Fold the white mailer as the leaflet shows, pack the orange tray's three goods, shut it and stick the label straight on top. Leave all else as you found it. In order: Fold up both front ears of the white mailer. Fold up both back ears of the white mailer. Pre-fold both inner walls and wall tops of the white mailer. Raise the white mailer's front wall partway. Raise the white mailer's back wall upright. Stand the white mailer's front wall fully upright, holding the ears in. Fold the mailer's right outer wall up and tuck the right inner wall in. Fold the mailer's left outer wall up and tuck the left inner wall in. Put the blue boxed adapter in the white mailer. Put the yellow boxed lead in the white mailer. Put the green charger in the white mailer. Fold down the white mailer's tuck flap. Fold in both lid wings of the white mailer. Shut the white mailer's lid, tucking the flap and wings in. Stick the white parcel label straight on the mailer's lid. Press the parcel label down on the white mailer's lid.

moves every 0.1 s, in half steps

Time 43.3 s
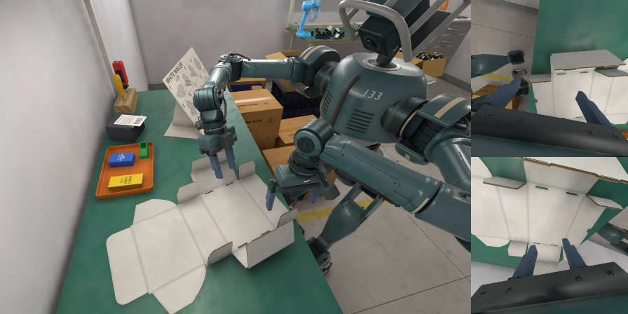C541 R497625372524592468566509574050e498580462 L539623344497600501404498474110e599575296

R515544464500552483500 L517540529499454494500
R514558469500544486500 L512554525499472497500
R510568478500526490500 L506552519501486498500
R506570487 L500538510
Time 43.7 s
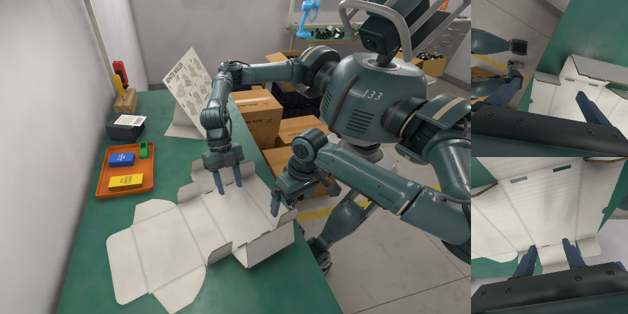C541 R500637365523589461587500550050e498587460 L542633349500600501413500451110e597579297

R503558492 L499520504
R502542494
R502520497
hold
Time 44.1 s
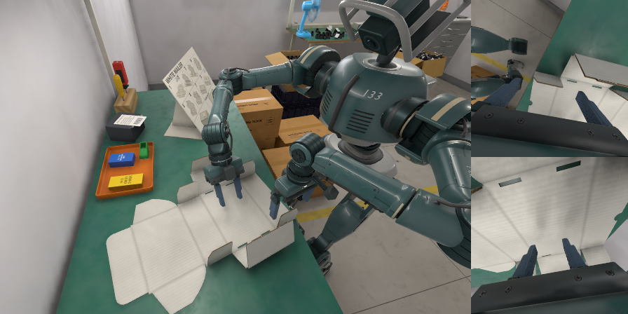C541 R501647364523589461587500550050e499592458 L542636350500600501413500451110e596580297

hold
hold
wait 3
R499514497
R501530496 L500502500
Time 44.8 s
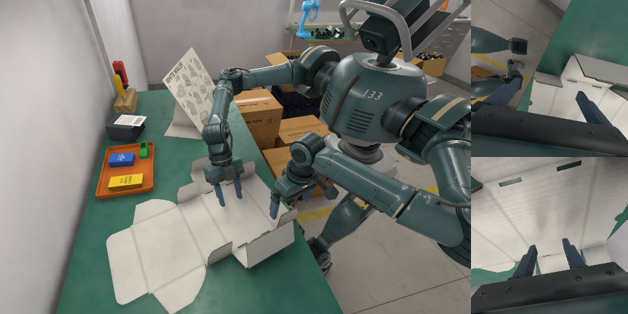C541 R501648363523589461587500550050e499592458 L542636350500600501413500451110e596580297

R500544493 L498518499
R500550493 L498536499
R502546494 L497552498
R501534496 L495562497498500499500
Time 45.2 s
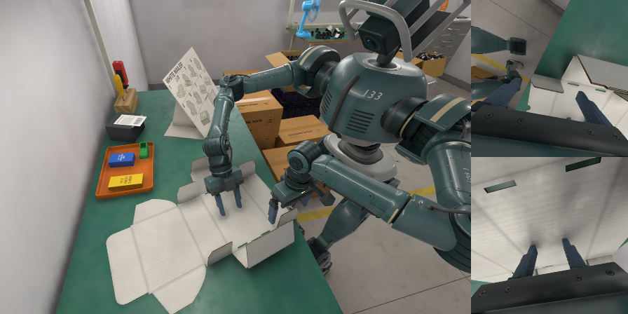C541 R501657362523589461587500550050e500597456 L541643350500600501413500451110e596584297

R499522497 L495556497
L492544494
L485524490
L482504490
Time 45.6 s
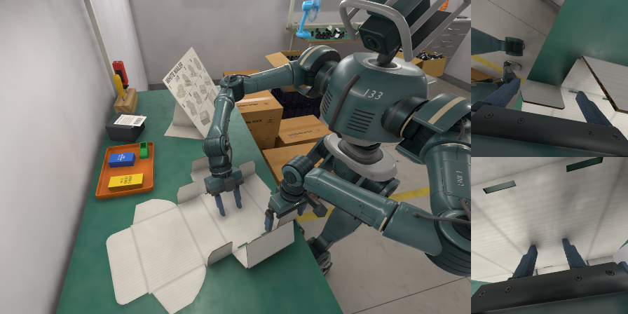C541 R501658362523589460587500550050e500597456 L540652349500600500413500451110e595588298

L484488491499500502500
L487478491
L479470488
L474466485499498504500
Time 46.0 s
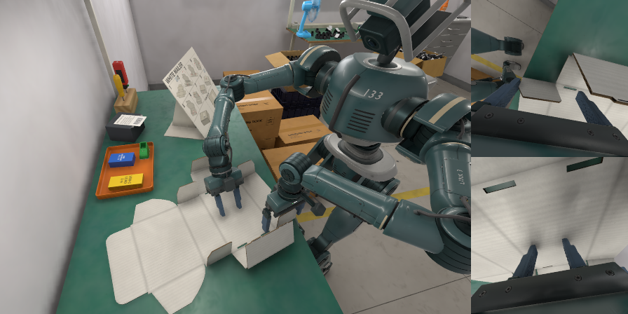C541 R501657362523589460587500550050e500597456 L537648347500600500413500451110e594587298

L468464480498498506500
L463466477497500505500
L457470475497500505500
L454478475497500505494
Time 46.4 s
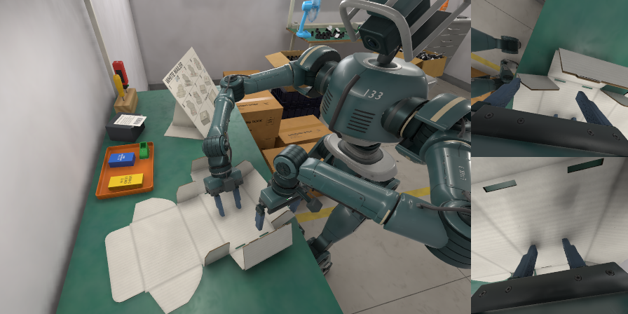C541 R500657362522589460587500549050e500597456 L531640344498600500413498451110e592583299

L455486474497500505500
L458494473497500508490
L459504474
L463512477497498505491
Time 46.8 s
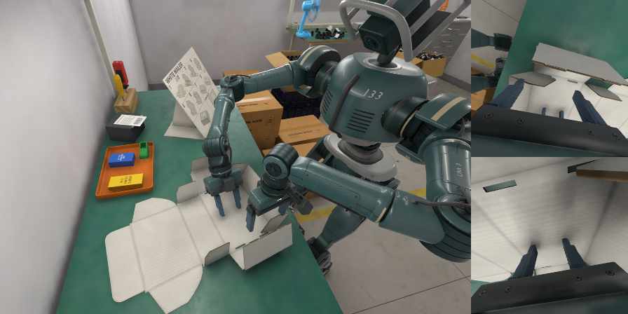C541 R500657362522589460587500549050e500597456 L523637339496600499413496451096e589582301

L466520479497500505500
L469524481497500505494
L477524484499500502500
L484518489500500500500
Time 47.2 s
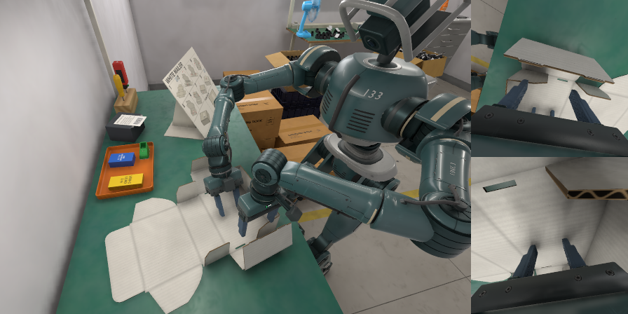C541 R500657362523589460587500549050e500597456 L517638336495600498413495450082e586583303

hold
L496512495
hold
hold
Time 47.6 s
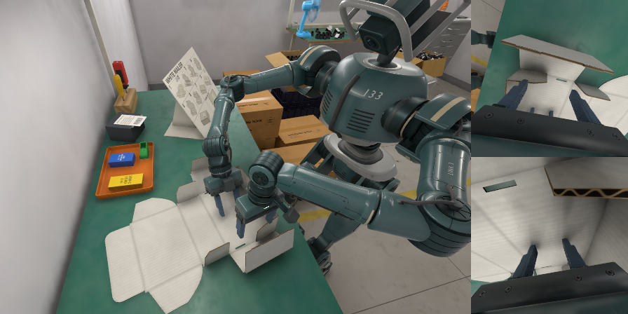C541 R500657362522589460587500549050e500597456 L516639335496600499413496450082e586583303

L531494514502500497500
R503520499 L564476534503500492500
R501508503 L569470538502500494503e530478482
R498494506 L552470534501500498468
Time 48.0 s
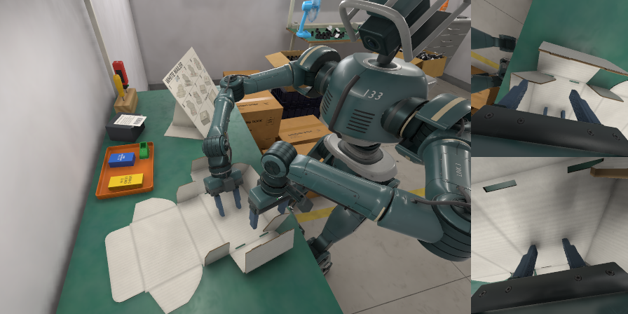C541 R500657362523589460587500550050e500597456 L527634341500600500413500450084e590580301

R496470512 L509460536
R491444516499500502540 L461450539503500502500
R480436522499500502540 L435468545521500512500
R471434528503498499540 L426496551540500523500
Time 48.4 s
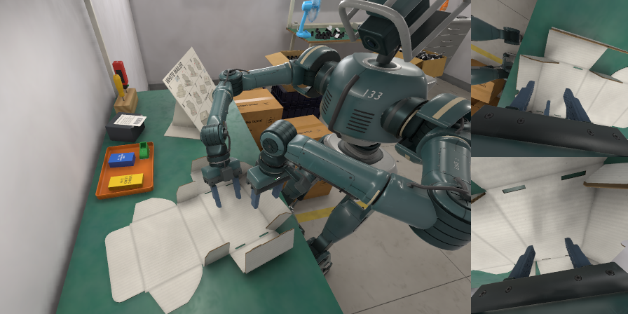C541 R498648366522589460587501550064e499592460 L521626350496600507413500450054e585578304

R462432530508498503540e495456511 L433530548549500527500
R452432530516500509537e497446498 L443554543547500527500
R438444520527500517500e502444462 L463568533531500519500
R424458511537500521500e509448431 L480572522515500510500
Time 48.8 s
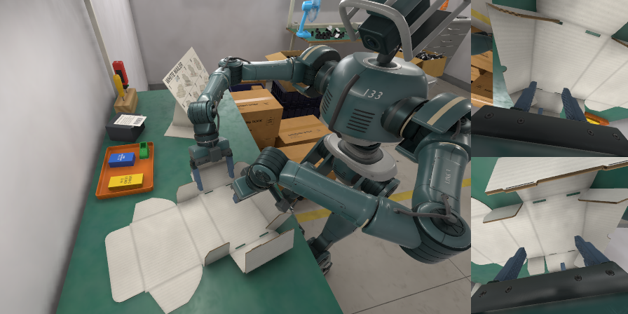C541 R487633372516595472586500550100e498581458 L509636359479591537413500451050e587591303

R416474502538500522500e518454410 L488560514
R415492500534500521500e525474411 L495542511
R429512504525500517500 L498524506
R452532510513500509500
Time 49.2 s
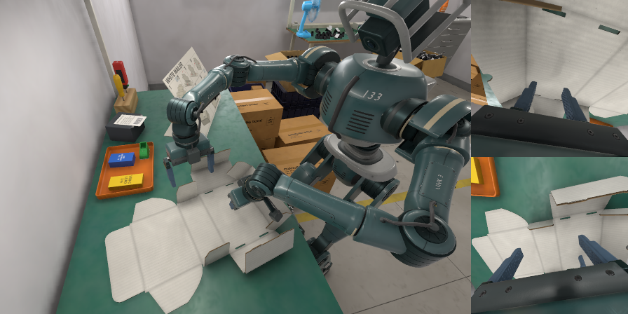C541 R470631372503600496586500550110e503575441 L507645361478589539413500451050e586597305

R470538511
R485532507502500501500
R495518504
R499506502
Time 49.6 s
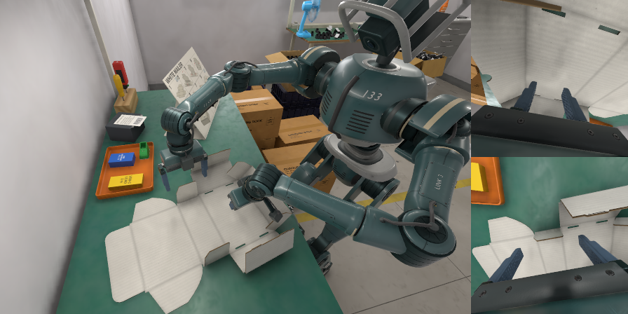C541 R466637374501600499586499550110e503578439 L507645361477589539413500451050e586597305

hold
hold
hold
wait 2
L497514501
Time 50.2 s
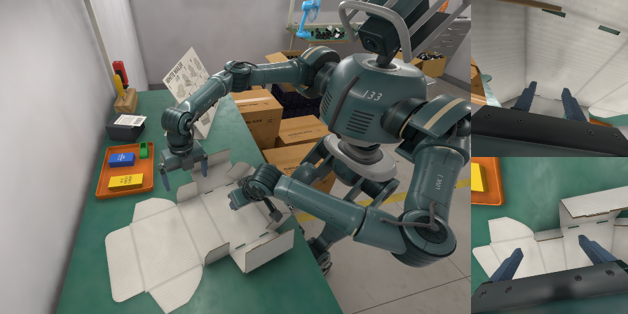C541 R465637374501600499586500550110e503578439 L507646361477589539413499451050e586597305

R500504500 L496528502501502498500
R500518500 L494544501
R501536503502502501500 L494552501500504500500
R503556507503504502500 L496546502
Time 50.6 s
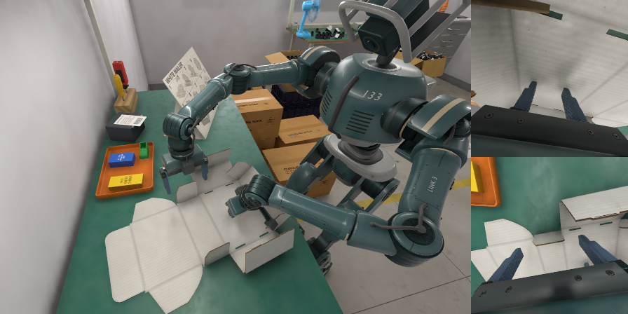C541 R466642375500600499587500549110e503580439 L506656362479589540412500453050e585601307

R505568506503504502500 L496532502499502502500
R505560506 L497524501
R504546505502502501500
R507524507
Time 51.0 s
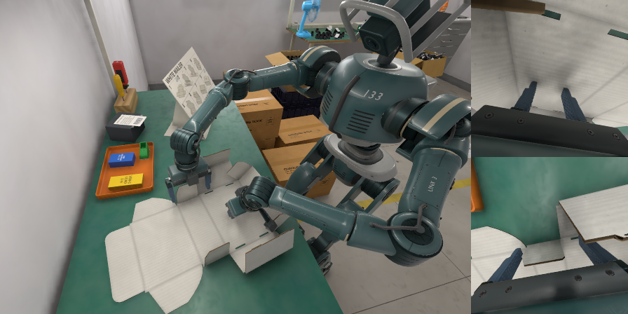C541 R468654376499600501588500548110e503586440 L506656362478589540412499453049e585602307

R513506509
R512488508
R513480506
R519474508500500500500
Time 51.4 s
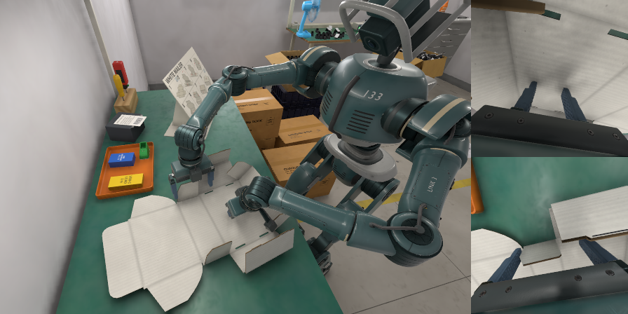C541 R470650378497600500588503547110e501584444 L506656362478589540412499453049e585602307

R525470513
R533472516501500498500
R540476520
R543482522502498497500
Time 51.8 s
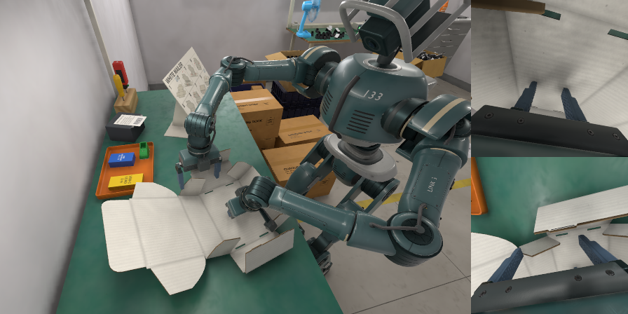C541 R475642381494600498588506547110e500579451 L506656362478589539412499453049e585602307

R545488524502498497494
R543496525502500497500
R540504523503500495487
R537512521503500495500
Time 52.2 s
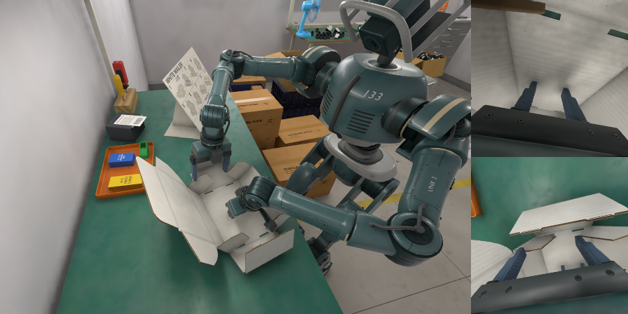C541 R484639385492600498588508547097e499576459 L506656362478589539412499453049e585602307

R535518519502500497491
R534522518
R529524518503500495493
R524522514505500493500
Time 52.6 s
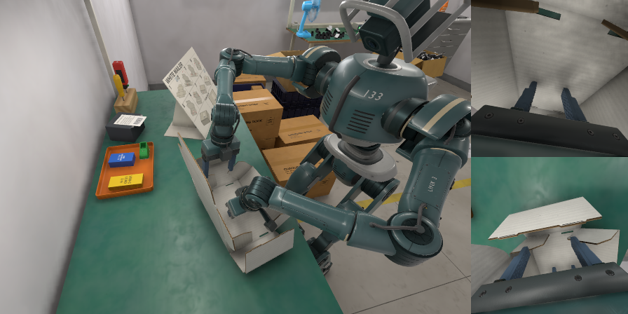C541 R490640388492600497588509547081e498576463 L506656362478589539412499453049e585602307

R518522513505500493500
R512524508
R507524505502500497500
hold
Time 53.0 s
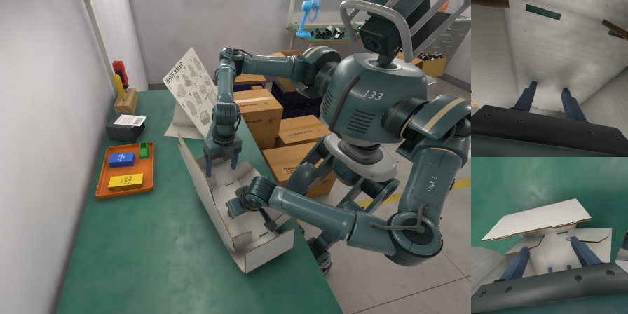C541 R492640389494600498588506547081e498576464 L506656362478589539412499453049e585602307

R501524503
hold
R499524502 L499510497
R497524501500500500491 L502496494
R494524498 L504472488
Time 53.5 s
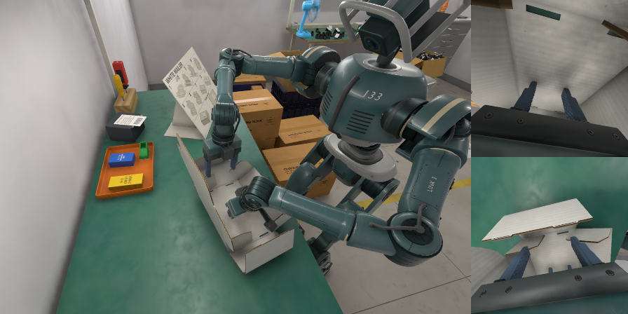C541 R491640389495600499588505547081e498576464 L506656362478589539412499453050e585602307

R490522498502500501482 L504446483501500498540
R486520495 L496430478501500498540
R485518494501500498489 L486422471498500499539
R483518493 L481414467490500500500e490442498
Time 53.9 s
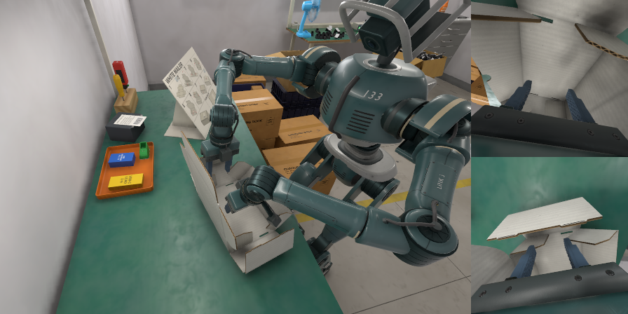C541 R489641388493600498588507547051e498576462 L506641356479590539412500453073e586595305

R483518493502500497490 L488414468481498499500
R483520493 L522432469467496499500
R485520494502500497490 L560458469457496499500
R489522495 L585482472452496499500
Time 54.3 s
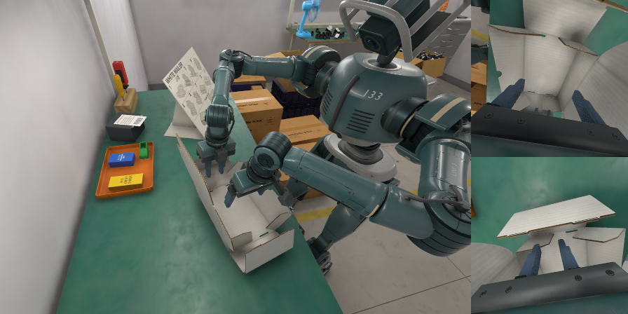C541 R486640386493600498588507547030e499576461 L511625350478596517413488452094e587581302

R492522497502500497490 L592502476454496500500
L580522480467496499500
L561536482481498499500
L540538484491500499500
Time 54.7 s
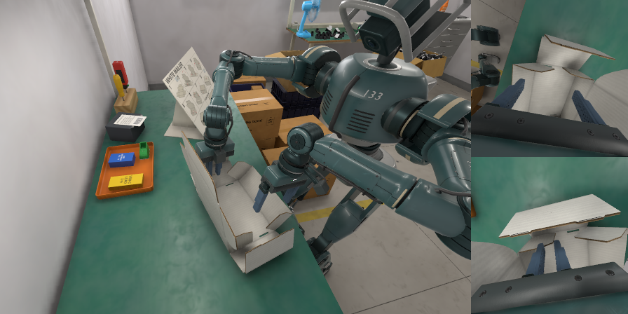C541 R486640386493600498588507547019e499577460 L529628345477597491414475454094e595577298

L522532489
L509520494
hold
hold
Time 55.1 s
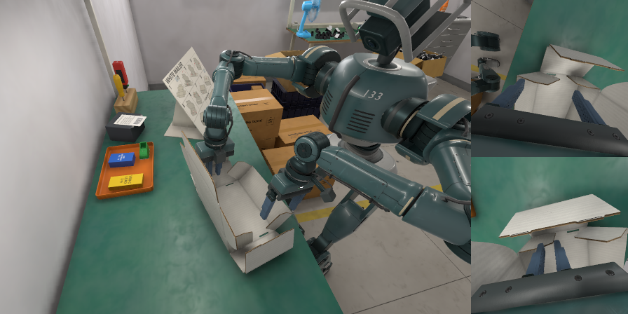C541 R486640386493600498588507547019e499577460 L532632344478597490414475455094e597579296

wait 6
L496504499
hold
L497504498
hold
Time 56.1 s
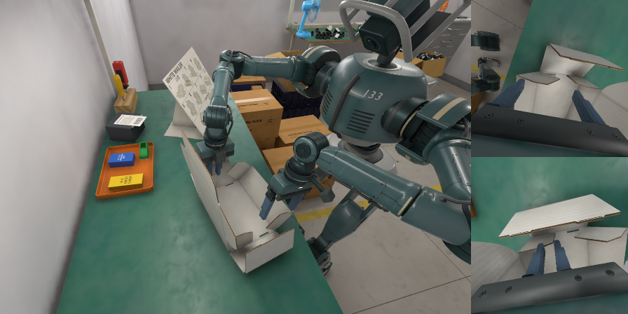C541 R486640386493600498588507547019e499577460 L532633344478597490414476455094e597579297

hold
L499512497
R499520502 L499522494
L499524494502500501500
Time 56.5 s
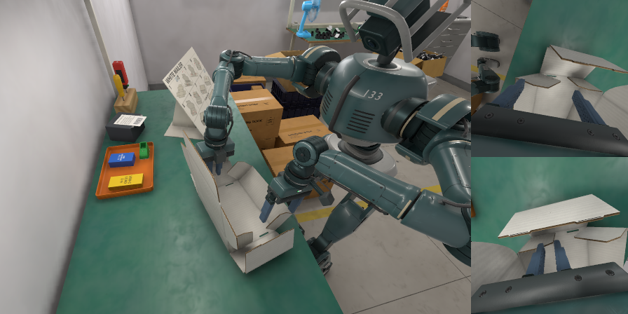C541 R486640386493600498588507547019e499577460 L532636343478597490414476455094e598580296

R501518503 L496522495504500501500
R501518503 L482512490505500496500
R499518502 L468500483503500492500
L457502478505500489500
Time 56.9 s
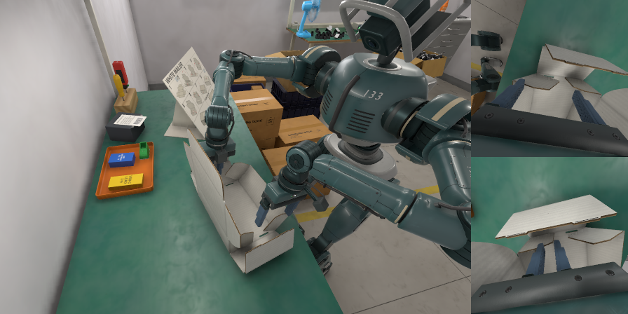C541 R487641386493600498588507547019e498577460 L528636341482598494413481454094e597581297

R497516501 L454506475506500487494
L455512476506500487500
L457518478507500486491
L465522481506498487500
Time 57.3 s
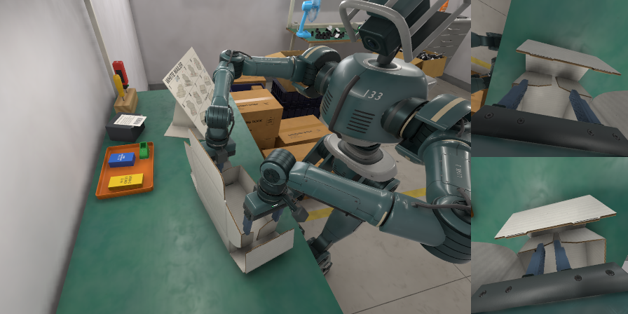C541 R487641387494600498588507547019e498577461 L519638336494600500412495453082e590582301

L471522485504500491493
L481520492503500495500
L487522494501498498500
L493522495501500498497
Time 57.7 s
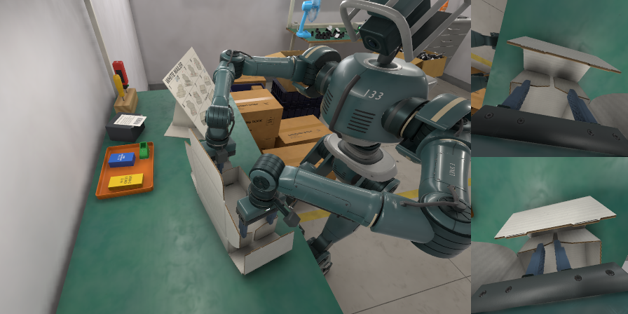C541 R487641387493600498588507547019e498577461 L517639335498600502412499453071e586583303

hold
L495522497501500498491
hold
hold
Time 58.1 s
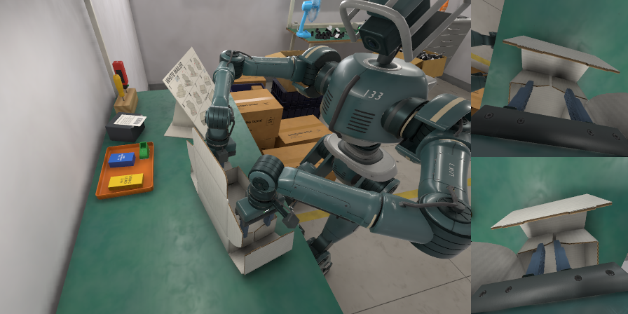C541 R487641387494600499588506547019e498577461 L517639335497600502412499453062e586583303

hold
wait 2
R495488494501498498500
R498464489498492499540
R502446487492472502540
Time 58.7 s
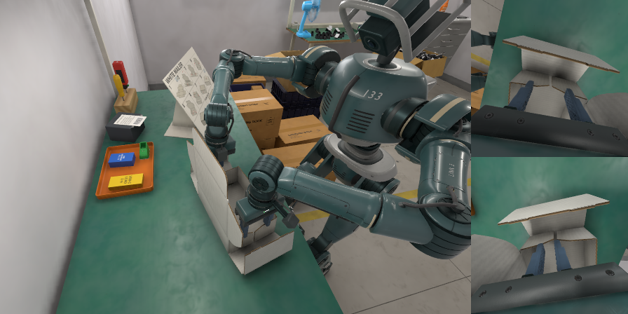C541 R487637386494600498587506549020e499575460 L517639335497600503412499453061e587583303

R504444488488450504540e501474523
R503448492485442504540
R505456496486440503540
R502462504485440504540
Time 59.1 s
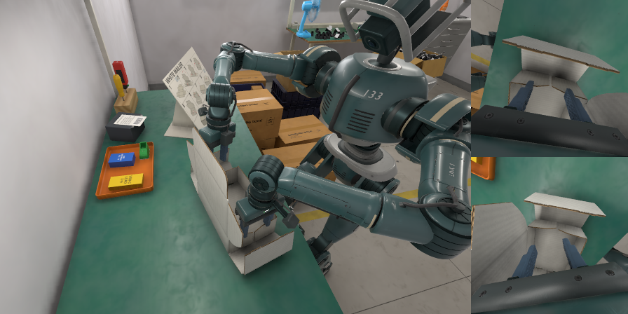C541 R488625384495599485559515579056e499571466 L517639335497600502412499453061e587583303

R502468511483440503540
R504472519484438501540
R503478524485438504536
R501484530485440504500
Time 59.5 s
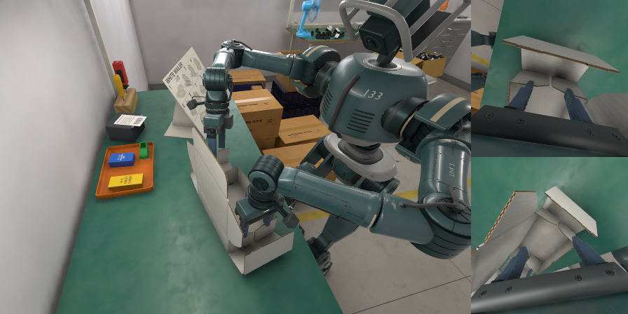C541 R489618389502596472517528595092e499573477 L517639335497600502412499453061e587583303

R502488536483440503500
R502494540483440503500
R501502544486442503500e512514550
R498520545489450502500
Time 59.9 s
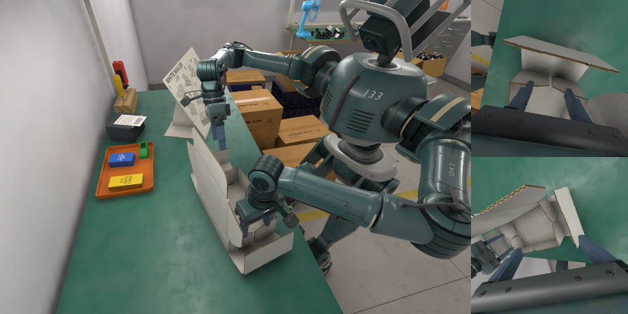C541 R490617398514592464473539588110e501577489 L517639335497600502412499453061e587583303

R495538538491460503500
R496546524494478501500
R495540511
R495524504
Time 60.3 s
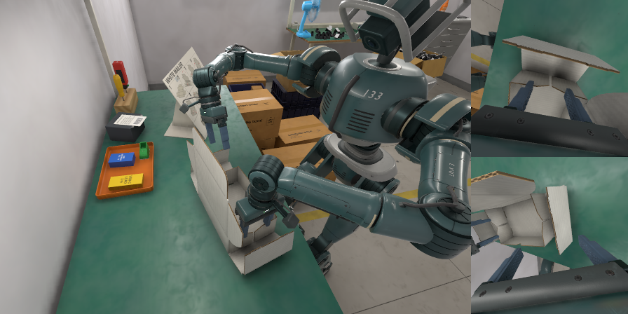C541 R490625404520590462457543580110e503582494 L517639335497600502412499453061e587583303

hold
hold
hold
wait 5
R495504497
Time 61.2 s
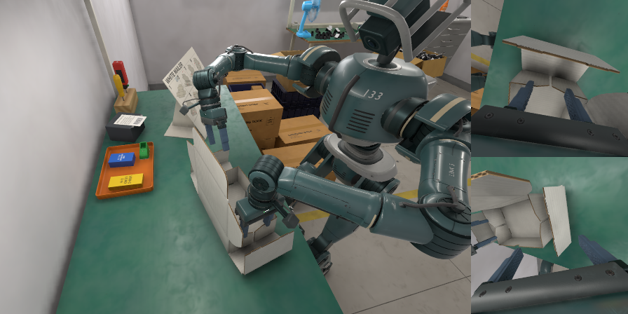C541 R490626404520591462457542580110e503582495 L517639335497600502412499453061e587583303

hold
hold
hold
R501524496
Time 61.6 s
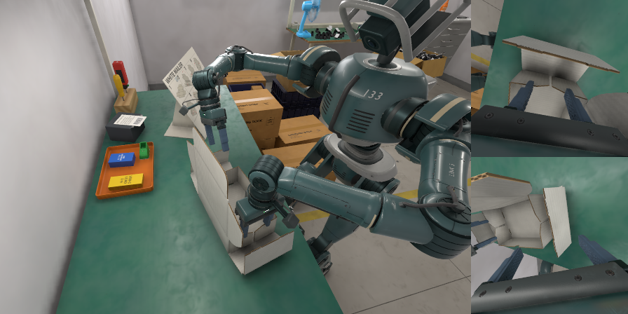C541 R489626404520591462457543580110e503582494 L517639335497600502412499453061e587583303

R502548494497500498500
R502570490495500497500
R502582487492502497500
R506574485491502496500
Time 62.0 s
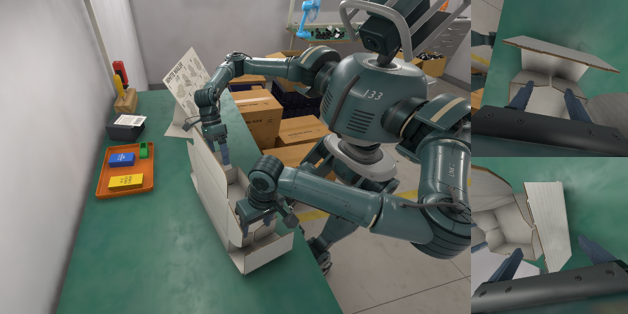C541 R491642402522588458459547578110e503589494 L517639335497600503412499453061e587583303

R507554483492502494500e501520496
R509520477492502494500
R511492474489500495500
R514474469487500494500
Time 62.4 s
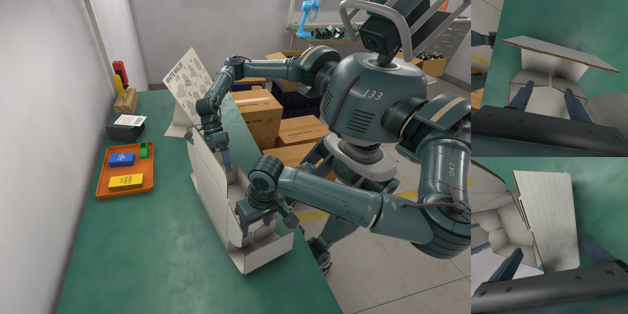C541 R493644397525584451461555574110e503592494 L517639335497600502412499453061e587583303

R517468465487500494500
R516464463486500493500
R515464464482500490500
R514470469482500490500
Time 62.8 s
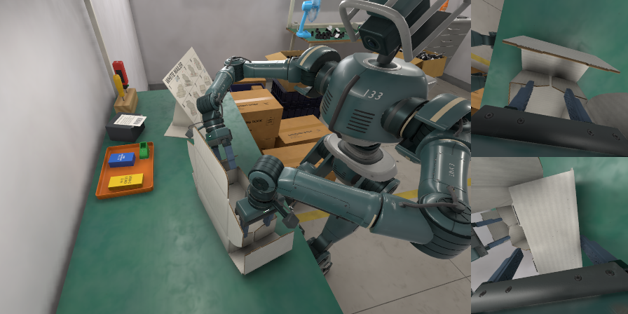C541 R497636390529576442465565567110e503592492 L517639335497600503412499453061e586583303

R513478470486500493485
R511492474490500493500
R509506480493500495474
R503512492498500499500
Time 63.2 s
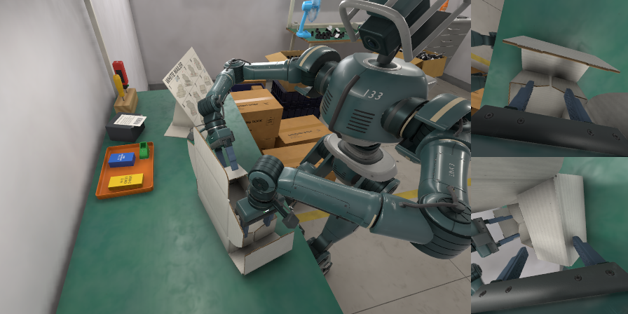C541 R499635385532571437467570563084e503594491 L517639335497600503412499453061e587583303

R496514502503500502477
R494516505506500502500
R495516504508498503488
R499520502518498505500
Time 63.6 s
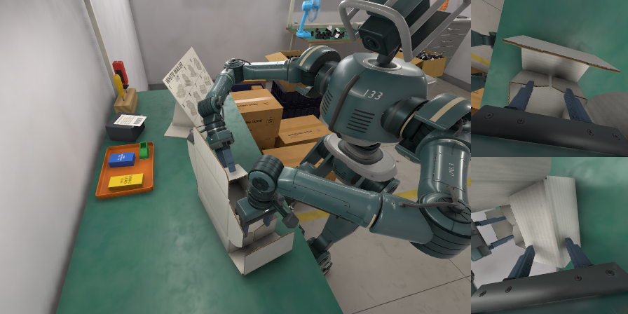C541 R498638387530575442465566567061e503594490 L517639335497600503412499453061e586583303

R501522498529500508495
R503524499538500509500
R506526499542498510494e483466440
R503526502542496510500
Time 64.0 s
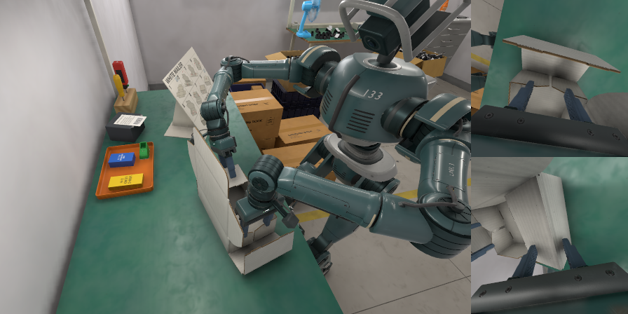C541 R499642387524591466461542582050e499588480 L517639335497600503412499453061e586583303

R504528501541496507493
R504530505539496503500
R504530505534496499490
R502526508529496496500
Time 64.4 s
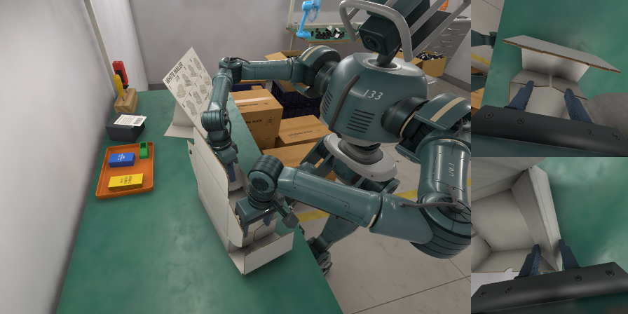C541 R500646389523597493457517589035e498585467 L517639335498600503412499453061e586583303

R505526506525496493490
R503526509524496490500
R506524509521496488490
R505526513519496486500
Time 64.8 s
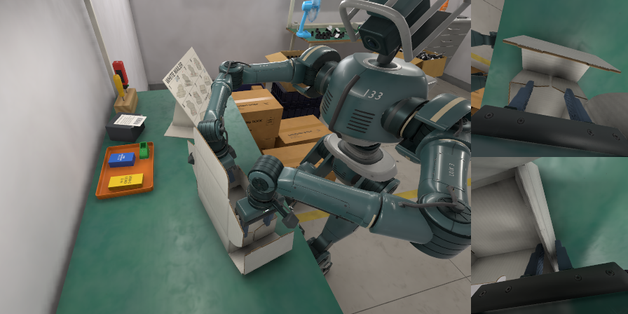C541 R500649391529595509456505590022e499585458 L517639335498600503412499453061e586583303

R509526516517496483500
R509528516516496484500
R506524516512498489500
hold
